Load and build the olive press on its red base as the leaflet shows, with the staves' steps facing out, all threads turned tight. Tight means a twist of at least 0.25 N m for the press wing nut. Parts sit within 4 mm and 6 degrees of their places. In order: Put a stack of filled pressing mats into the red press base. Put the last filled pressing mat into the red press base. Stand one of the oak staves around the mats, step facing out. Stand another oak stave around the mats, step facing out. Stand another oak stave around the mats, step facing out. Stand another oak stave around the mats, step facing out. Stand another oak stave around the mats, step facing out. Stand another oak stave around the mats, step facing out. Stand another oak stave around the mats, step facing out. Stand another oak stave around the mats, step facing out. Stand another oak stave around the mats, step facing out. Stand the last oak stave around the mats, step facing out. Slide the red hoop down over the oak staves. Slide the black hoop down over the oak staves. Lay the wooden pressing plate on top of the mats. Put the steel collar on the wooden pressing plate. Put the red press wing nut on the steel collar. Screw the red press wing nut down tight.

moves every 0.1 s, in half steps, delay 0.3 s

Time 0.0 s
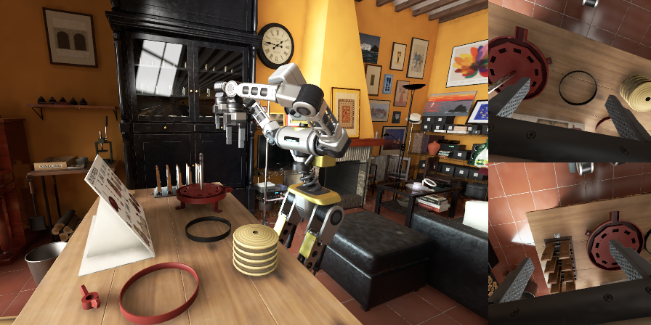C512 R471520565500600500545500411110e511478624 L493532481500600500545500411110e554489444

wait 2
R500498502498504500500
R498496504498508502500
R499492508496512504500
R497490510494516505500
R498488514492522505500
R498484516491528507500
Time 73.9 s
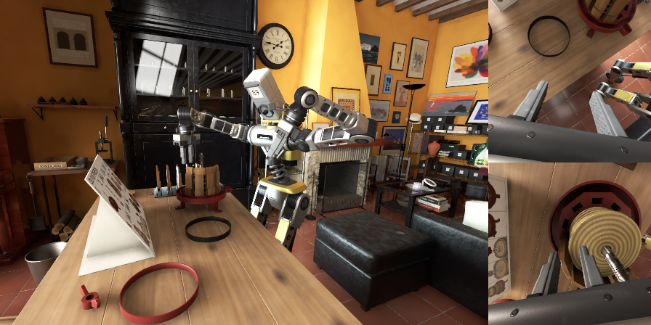C512 R437556506500600500563500578029e443508577 L527535450457588520541500591062e613514464

R447532606500534500500
R451536602502532498500
R454538596502530498500
R466530572502524500500
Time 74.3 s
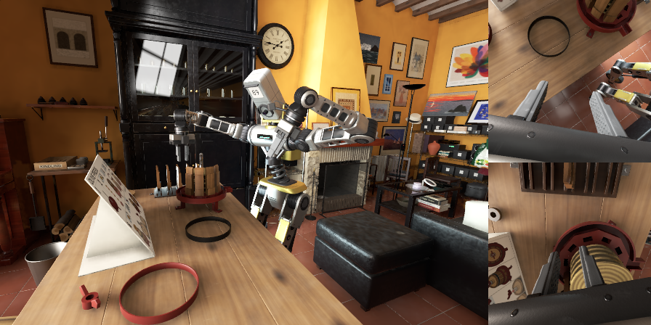C512 R425559530499600500581501559029e435508601 L527535450457588520541500591062e613514464

R477520547500516500500
R488510523500508500500
hold
hold
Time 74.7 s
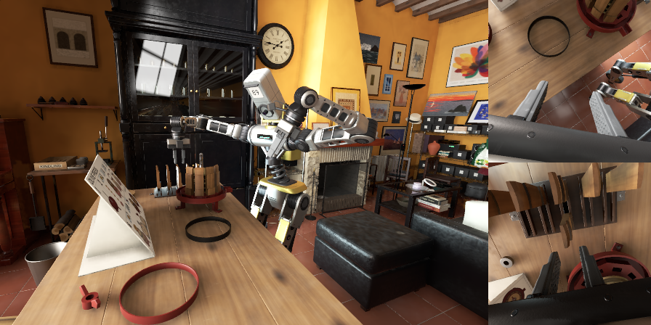C512 R416566550500600500592500540029e433513619 L527535450457588520541500591062e613514464

hold
hold
R500510500
R500524500
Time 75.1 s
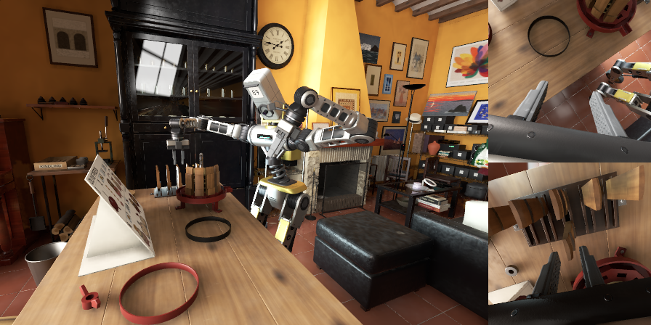C512 R414568553500600500593500537029e433514622 L527535450457588520541500591062e613514464

R498538500
R498542500
R500532500
R500516500500502500471
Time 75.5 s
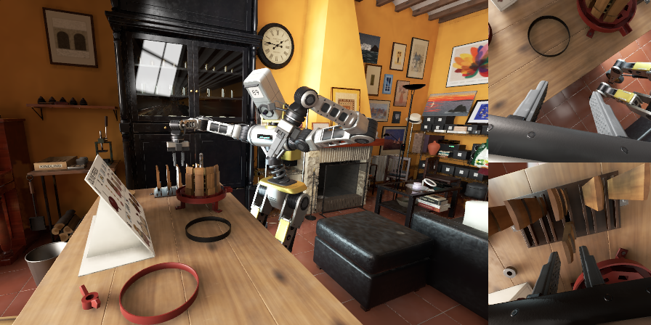C512 R414571552500600500593500537029e433515622 L527535450457588520541500591062e613514464

R500506500
hold
hold
R500498500
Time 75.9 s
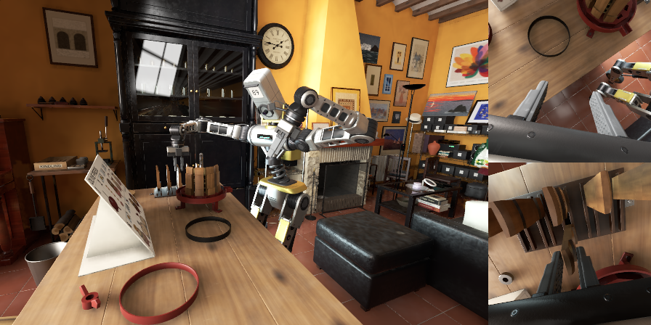C512 R414577553500600500593500536010e433518622 L527535450457588520541500591062e613514464

R500480500500498500500
R502458496500492500500
R508442479500464502500e504470483
R516438464500432500500
R519448454500410500500
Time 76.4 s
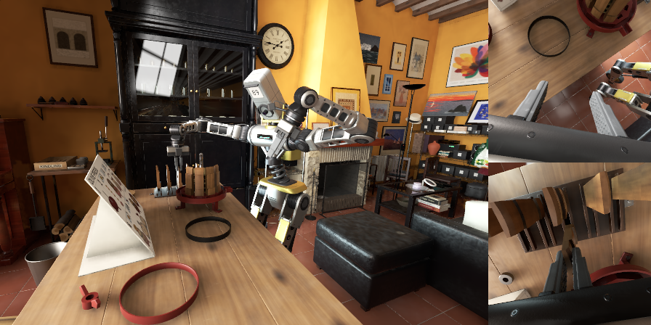C512 R414575553500600500593500536010e433517622 L527536450457588520541500591062e613514464

R521464449500400500500
R522472447500396500500
R522472445500394500500
R522474445500394500500
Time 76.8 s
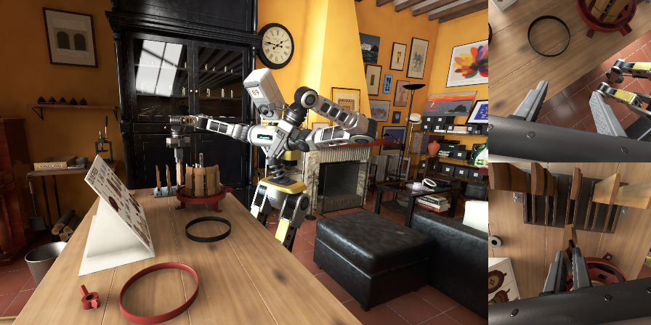C512 R416564547500600500575500566010e433512616 L527536450457588520541500591062e613514464

R524478445500396500500
R524482445498396500500
R524486445498394500500e512490448
R524490443500394500500e516492444
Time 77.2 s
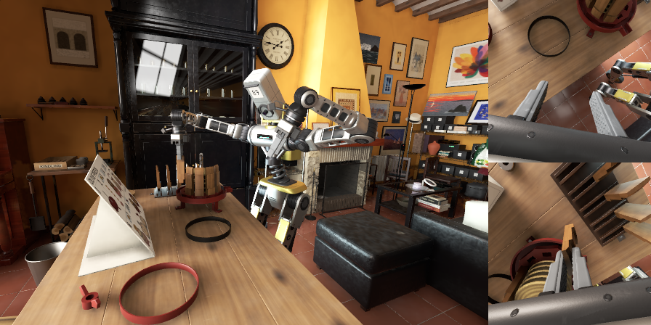C512 R422557534500600501496499600010e434511604 L527535450457588520541500591062e613514464

R524492441500396500500
R524498441500396500500
R524498441498396500500
R524500443498398500500
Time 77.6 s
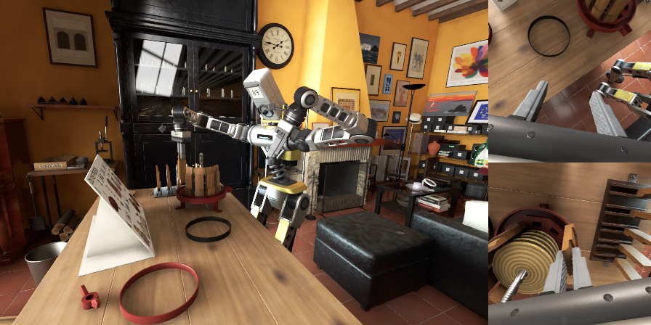C512 R427554522500600500426500567010e437509592 L527535450457588520541500591062e613514464

R522502447500406500500
R516514464500434500500
R508524481498464500500
R501518494498486500500
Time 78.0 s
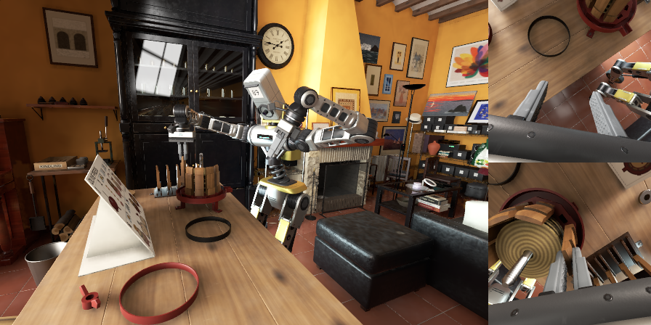C512 R432553511500600500400500505010e441511579 L527535450457588520541500591062e613514464

hold
hold
hold
R500502500
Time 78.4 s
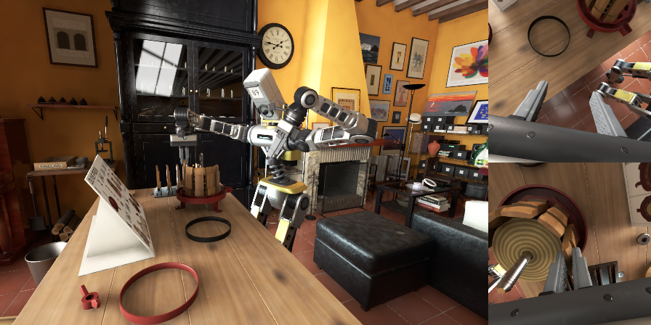C512 R435557504500600500407500463010e444513575 L527535450457588520541500591062e613514464

R500506500
R500510500
R500510500
R500512500
R500512500
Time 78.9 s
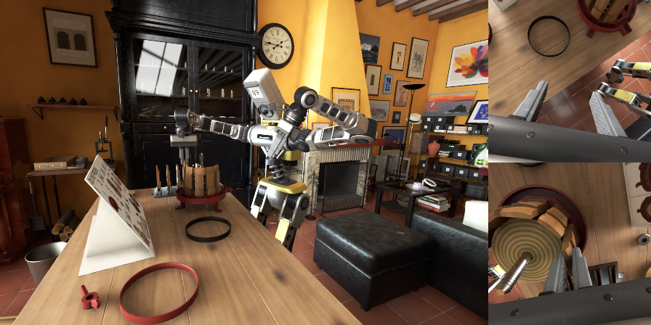C512 R435557504500600500407500463010e443513575 L527535450457588520541500591062e613514464

R500512500
R500510500
R500510500
R500512500
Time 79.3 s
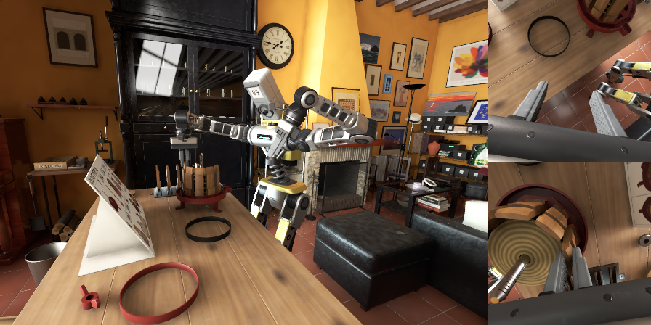C512 R435560504500600500407500463010e443514575 L527535450457588520541500591062e613514464

R500512500
R500510500
hold
hold
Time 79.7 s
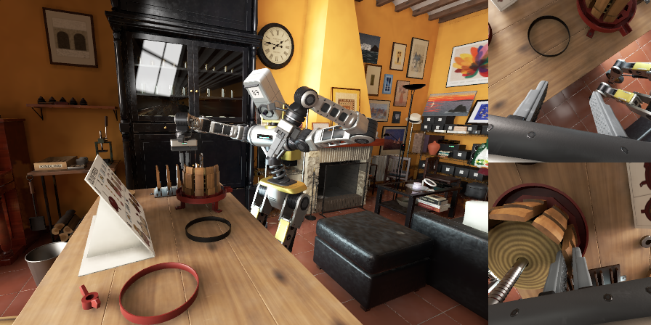C512 R435562504500600500407500463010e443516575 L527535450457588520541500591062e613514464

R500504500500500500516
hold
R500500500
R500484502
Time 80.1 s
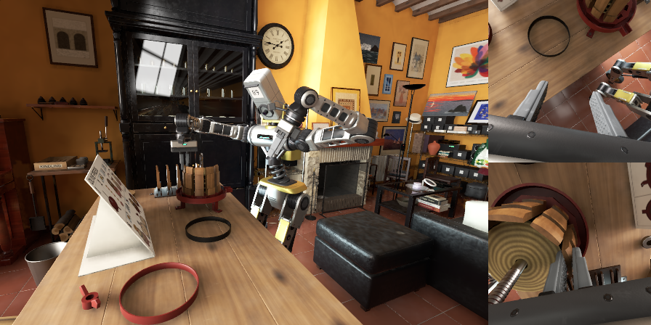C512 R435563504500600500407500463014e442516575 L527535450457588520541500591062e613514464

R501462506
R500458532
R500468568500500500503
R497484603
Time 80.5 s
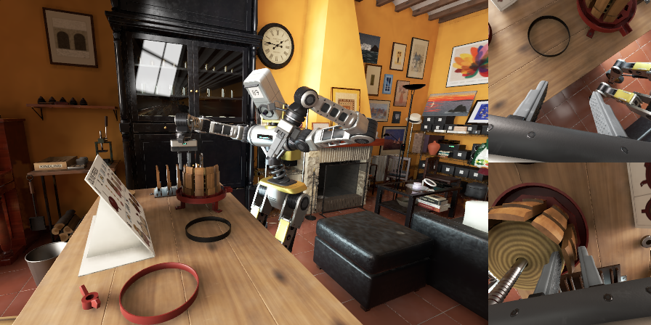C512 R435561504500600500407500463026e442516575 L527535450457588520541500591062e613514464

R498494625
R499506635
R499514637e485508634
R499522637
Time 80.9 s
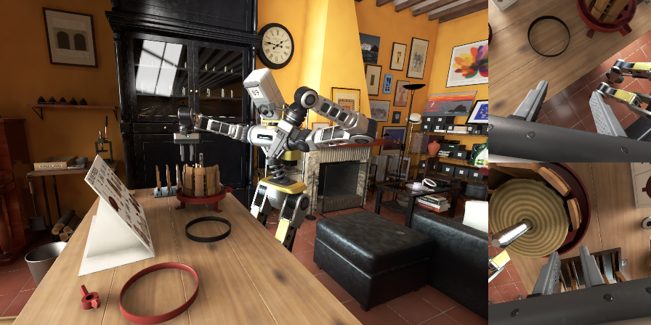C512 R434556521500600499407499463029e437513589 L527535450457588520541500591062e613514464

R499528635
R498536631
R498540627
R499534605
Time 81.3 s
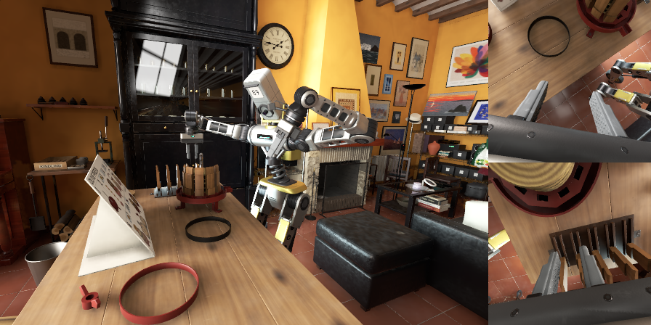C512 R434559550499600499407499463029e433515618 L527535450457588520541500591062e613514464

R500524574
R500514540
hold
hold
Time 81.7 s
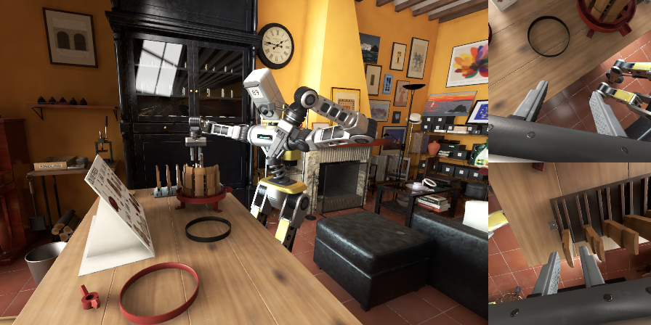C512 R433566575500600499407500463029e439522644 L527535450457588520541500591062e613514464

hold
hold
R500512500
R498524500
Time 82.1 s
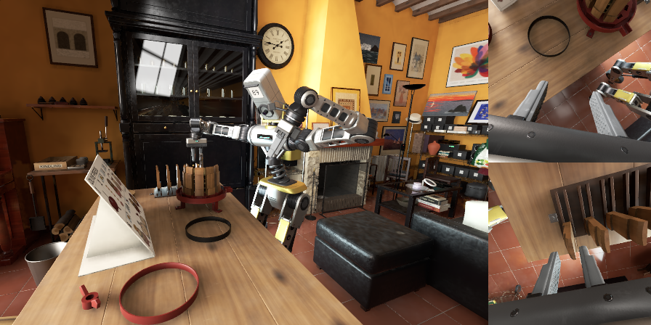C512 R433568578500600500407500463029e441524649 L527536450457588520541500591062e613514464

R498536500
R498542500
R500534500
R500518500500500500471
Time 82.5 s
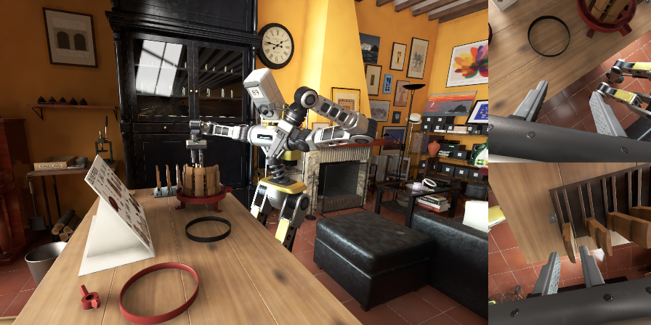C512 R433571578500600500407500463029e441525649 L527535450457588520541500591062e613514464

R500506500
hold
hold
R500498500
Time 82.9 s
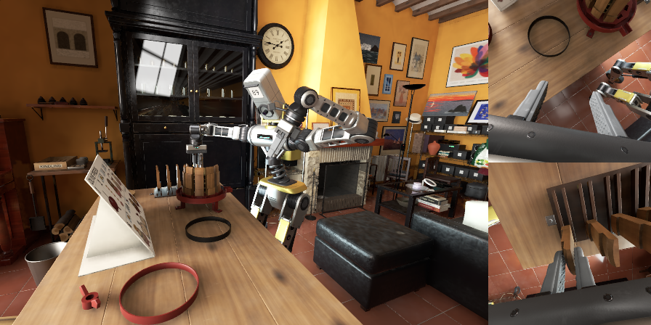C512 R433577578500600500407500463010e441526650 L527535450457588520541500591062e613514464

R500482500
R504460496
R517444476
R533438450e476468450
R552446424e469458423
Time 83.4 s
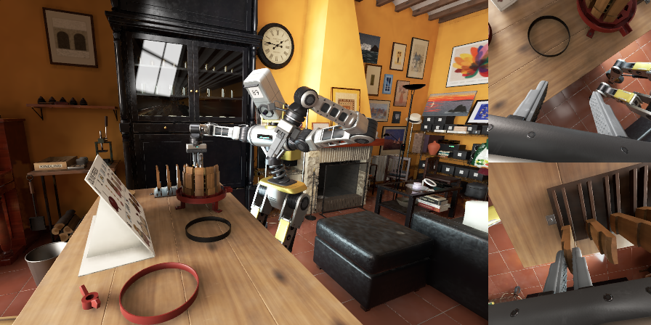C512 R433574578500600500407500463010e441526650 L527535450457588520541500591062e613514464

R564456406
R569462398
R571464398
R578468403
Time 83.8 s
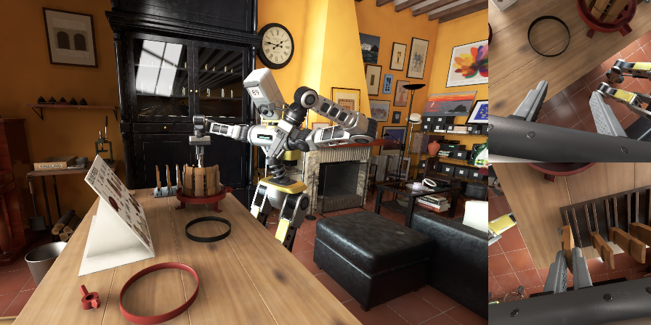C512 R442562566500600500407500463010e437520639 L527536450457588520541500591062e613513464

R586472408e508460386
R595484413e518462387
R596494419
R574500421
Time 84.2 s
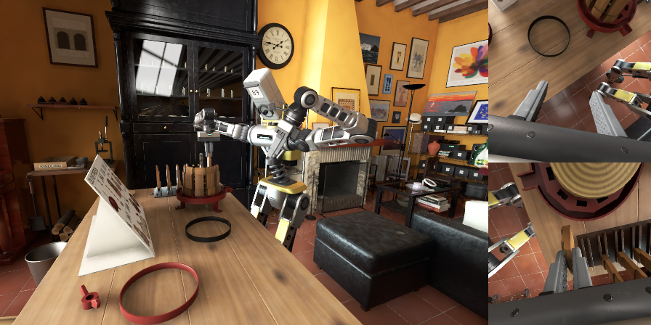C512 R459555544500600501407500463010e433512614 L527535450457588520541500591062e613514464

R540500421
R493502436
R459504458
R459514478
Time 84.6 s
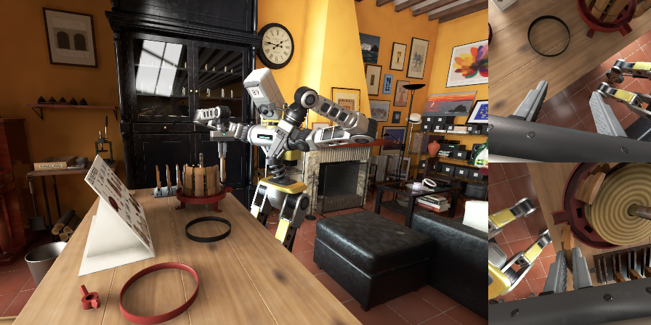C512 R476553526500600501407500463010e439506590 L527536450457588520541500591062e613513464

R477522490
R492518497
hold
hold
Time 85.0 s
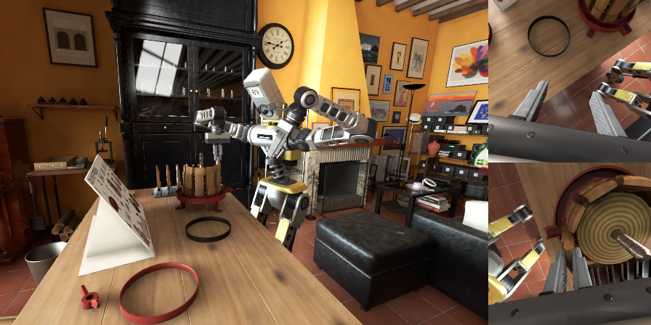C512 R471555518500600500407500463010e441507583 L527535450457588520541500591062e613513464

hold
R500500500
R498504500
R498508502
R500510502
R500510500
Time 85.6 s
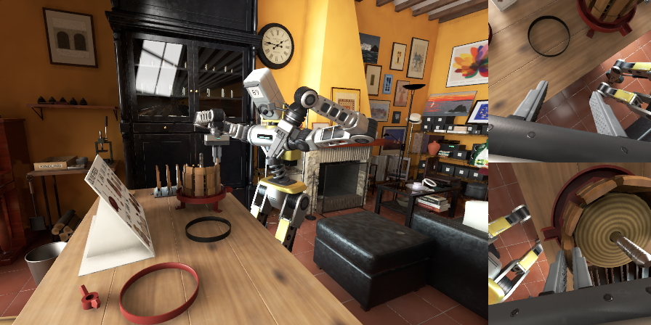C512 R470557518500600500407500463010e440509583 L527535450457588520541500591062e613513464

R500510500
R500512500
R500512500
R500512500
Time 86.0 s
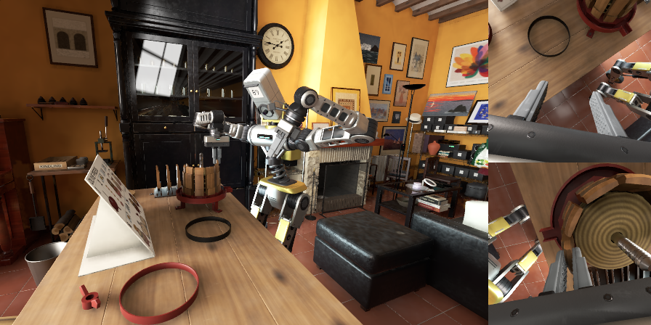C512 R470559518500600500407500463010e440510583 L527535450457588520541500591062e613513464

R500510500
R500510500
R500510500
R500508500
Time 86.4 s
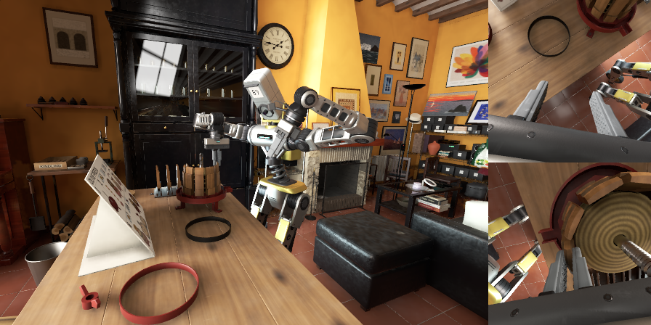C512 R470562518500600500407500463010e440511583 L527535450457588520541500591062e613513464

hold
hold
R498502500500500500516
hold
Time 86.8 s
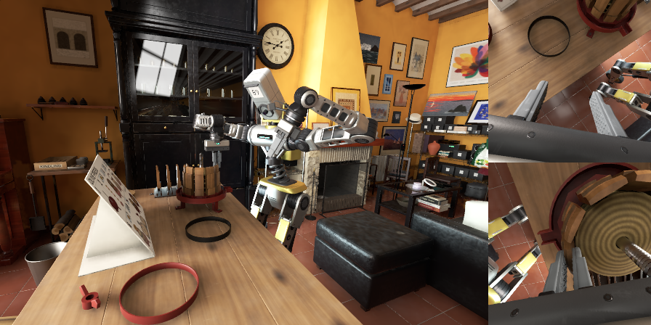C512 R470563518500600500407500463010e439512583 L527535450457588520541500591062e613513464

hold
hold
R500492500
R498474502500502500500
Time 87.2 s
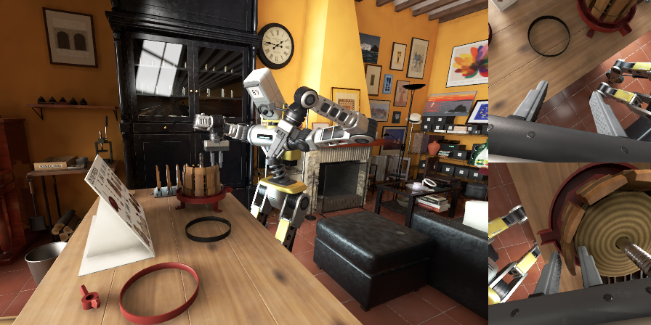C512 R470564518500600500407500463026e439512583 L527536450457588520541500591062e613513464

R489460505500512500500
R462464518500538500503
R435476531500566500500
R414488540500586500500e485488562
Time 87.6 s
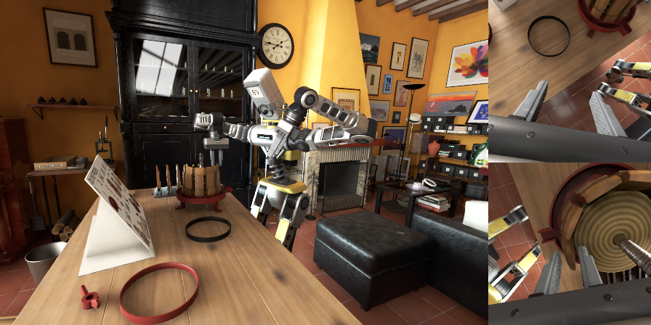C512 R469560518500600500406500465026e439511584 L527535450457588520541500591062e613513464

R402496545500598500500e485492568
R401500547500602500500e487500564
R401504547502604500500e490504555
R400506545502604500500e493504549
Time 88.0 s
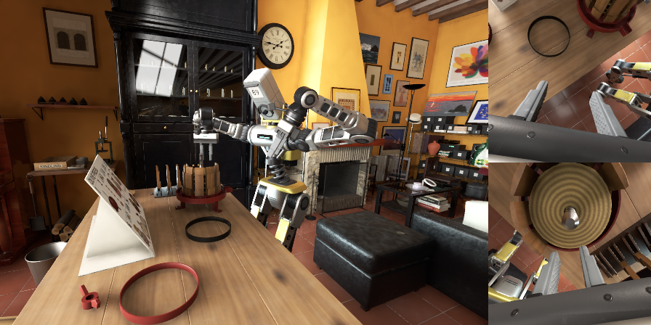C512 R454556525500600500402500517029e437508593 L527536450457588520541500591062e613514464

R400508545500602502500e495504545
R401512547500602502500e496506539
R401516547500602500500
R402518545500602500500
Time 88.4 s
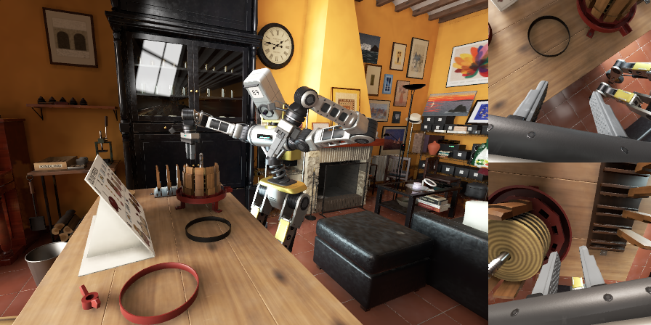C512 R432557535501600500443500582029e435508606 L527535450457588520541500591062e613514464

R402520545500602500500
R403524547500602502500
R404526545502602502500
R406526545502600500500
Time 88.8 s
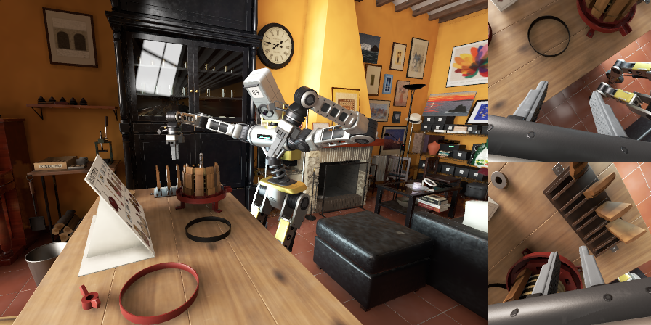C512 R413559544501600500507500600029e434510613 L527535450457588520541500591062e613514464

R416522539500588500500
R439518529500566502500
R462510516500542502500
R483504506500518502500
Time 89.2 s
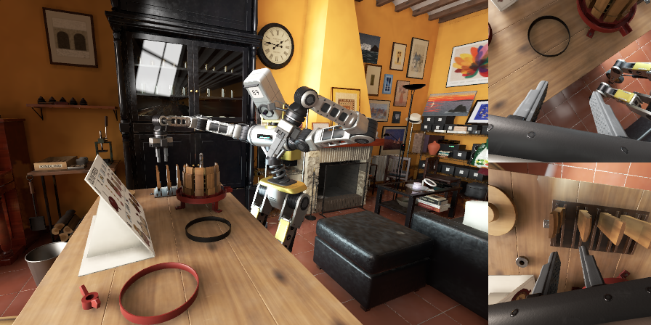C512 R389565555501600500580499560029e433514612 L527535450457588520541500591062e613514464

hold
R500500500
hold
R500504500
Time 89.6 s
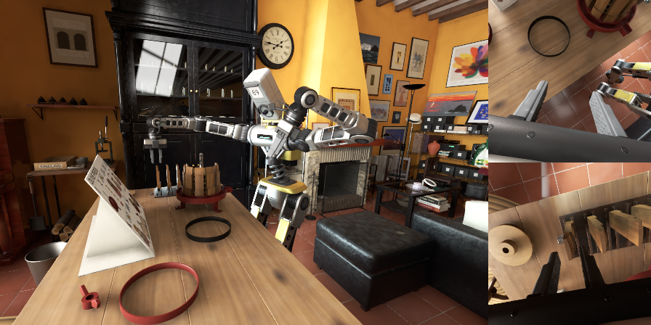C512 R382567558500600500593500537029e432516609 L527535450457588520541500591062e613514464

R500514500
R500526500
R500538500
R500540500
R500530500
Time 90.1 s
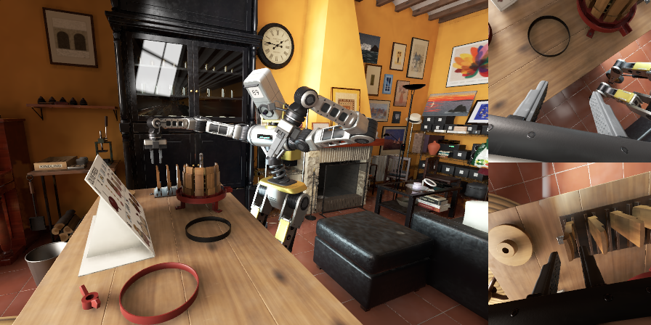C512 R382569558500600500593500537029e432516610 L527535450457588520541500591062e613514464

R500516500500500500471
hold
hold
hold
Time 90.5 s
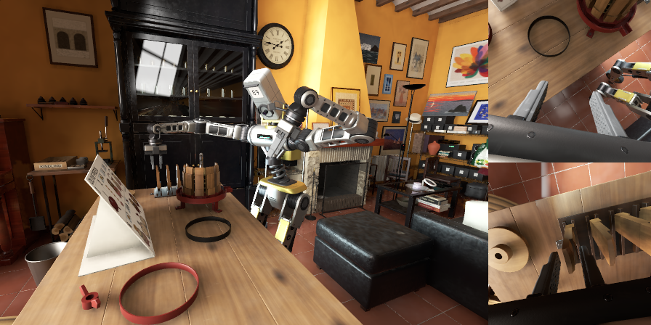C512 R382576558500600500593500537029e432519610 L527535450457588520541500591062e613514464

R500494500
R502476500
R507458493500492500500e506472497
R524446479500468500500e506470495
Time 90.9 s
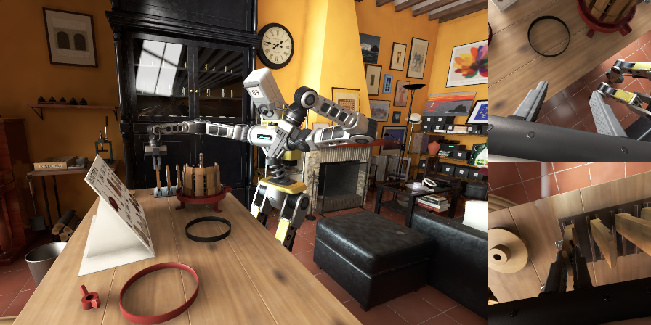C512 R382577558500600500593500537010e432520610 L527535450457588520541500591062e613514464

R542448463500440500500e506474495
R559462451500418500500
R570474442500404500500
R572480440500400500500
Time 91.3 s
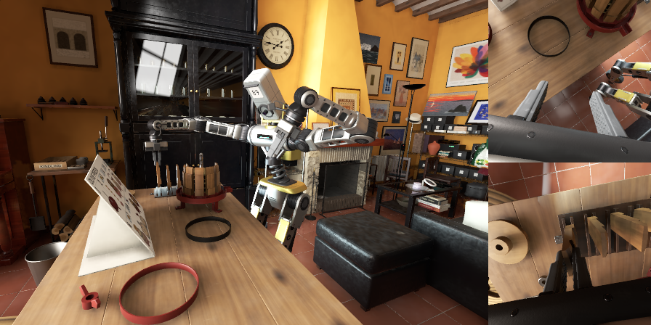C512 R384569556500600500588500547010e432515610 L527536450457588520541500591062e613514464

R572482440500400498500
R572482440500398498500
R572482440500398500500
R574480440500400500500
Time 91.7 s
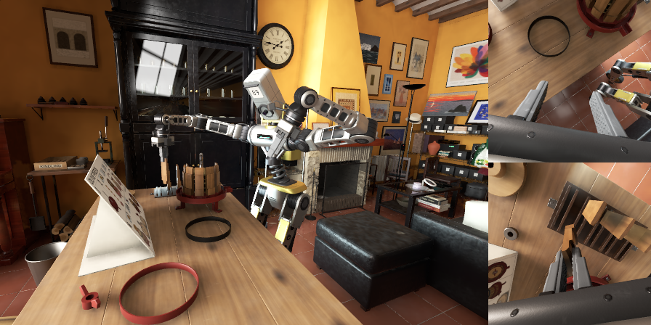C512 R397563546499600500547500588010e433512608 L527535450457588520541500591062e613514464

R574480440500400500500
R572482440500398500500
R570482442500402500500e515488452
R563484449500412498500e515488456
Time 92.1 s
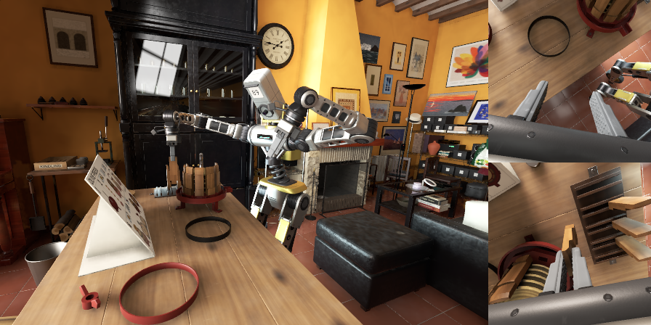C512 R415558532500600500464500593010e435510600 L527535450457588520541500591062e613514464

R552490458500426498500
R531508474500454500500
R513520489500480500500
R504514496
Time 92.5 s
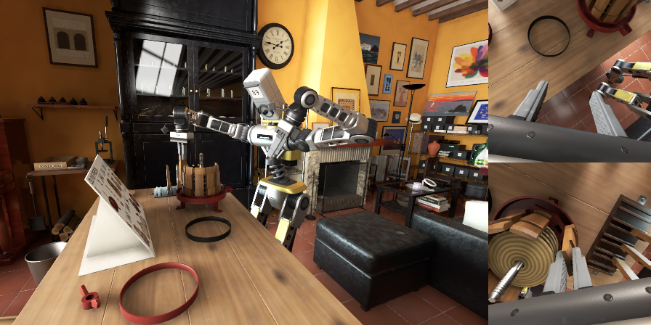C512 R430554519500600500411500546010e438508590 L527535450457588520541500591062e613513464

R500504498498498500500
hold
hold
hold
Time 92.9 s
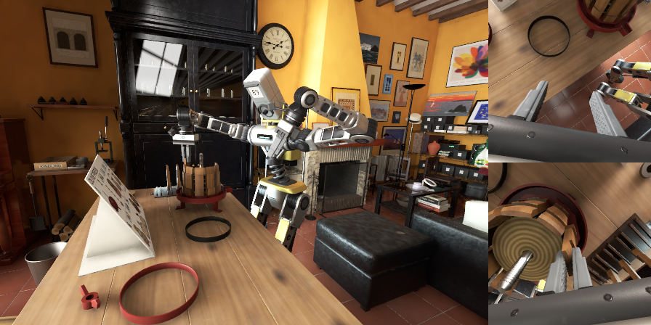C512 R434557516500600501403500525010e438509587 L527536450457588520541500591062e613513464

R498502500
R498506500
R498510502
R500512502
R500512500
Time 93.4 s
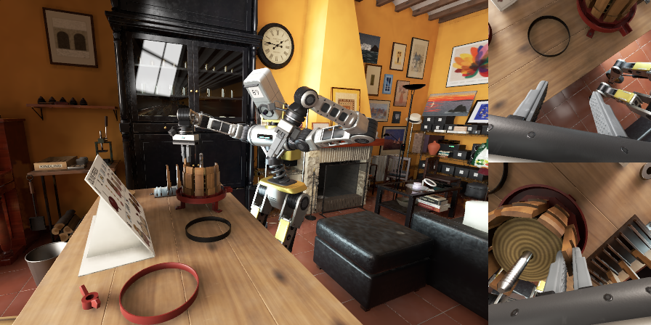C512 R434557515500600500403500525010e438510587 L527535450457588520541500591062e613513464

R500512498
R500512500
R500510500
R500510500
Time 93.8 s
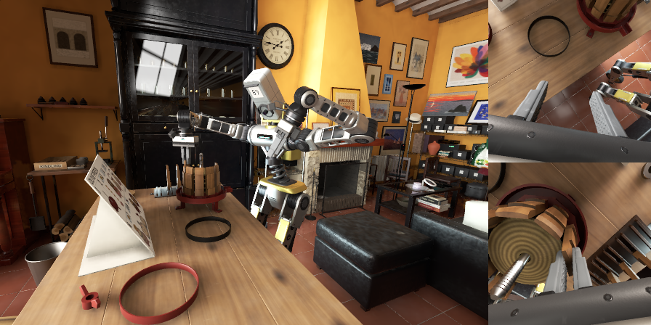C512 R434559516500600500403500525010e438511588 L527535450457588520541500591062e613513464

R500510500
R500510500
R500508500
hold
